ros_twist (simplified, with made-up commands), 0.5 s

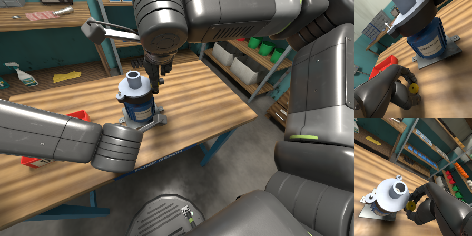R 465 -132 990, 0 0 -100, 95 -30 0, 20, tips 14 29 124, 24 64 125, 6 64 125, -10 40 65, -21 39 59. L 376 11 837, 0 0 -100, -96 -26 0, 36, tips 15 -22 124, 23 -72 125, 6 -72 125, -10 -40 66, -21 -39 60. Base. Camera 153 -37 1245, 51 -31 -80, -43 -90 8

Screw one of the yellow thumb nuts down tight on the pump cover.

right_twist: {linear: {x: 0.004, y: 0.002, z: -0.001}, angular: {x: 0.01, y: 0.01, z: -1.06}}
right_gripper: {position: 0.003}
right_thumb: {thumb_x: 0.007, thumb_y: 0.025, thumb_z: -0.011}
right_index: {index_x: -0.003, index_y: -0.015, index_z: -0.006}
right_middle: {middle_x: -0.002, middle_y: -0.016, middle_z: -0.007}
right_ring: {ring_x: 0.000, ring_y: 0.000, ring_z: -0.008}
right_little: {little_x: 0.001, little_y: 0.001, little_z: -0.005}
left_twist: {linear: {x: 0.001, y: 0.001, z: 0.000}, angular: {x: 0.00, y: 0.00, z: 0.00}}
left_gripper: {position: 0.036}
left_thumb: {thumb_x: 0.000, thumb_y: 0.000, thumb_z: 0.000}
left_index: {index_x: 0.000, index_y: 0.000, index_z: 0.000}
left_middle: {middle_x: 0.000, middle_y: 0.000, middle_z: 0.000}
left_ring: {ring_x: 0.000, ring_y: 0.000, ring_z: 0.000}
left_little: {little_x: 0.000, little_y: 0.000, little_z: 0.000}
cmd_vel: {linear: {x: 0.000, y: 0.000}, angular: {z: 0.000}}
